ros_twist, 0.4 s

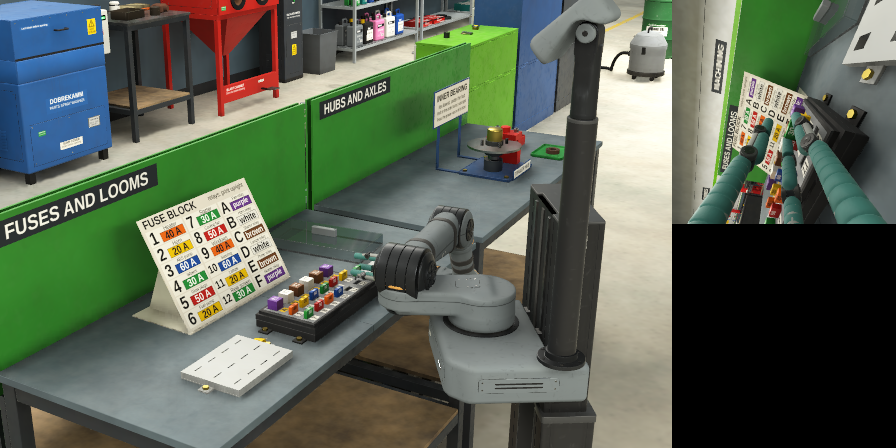R 270 -551 914, 84 -54 -5, -48 -71 -51, 34. Base. Camera 426 1730 1875, -4 -94 -35, -100 4 0

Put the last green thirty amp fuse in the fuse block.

twist: {linear: {x: -0.002, y: 0.003, z: -0.045}, angular: {x: 0.00, y: 0.00, z: -0.02}}
gripper: {position: 0.000}
cmd_vel: {linear: {x: 0.000, y: 0.000}, angular: {z: 0.000}}
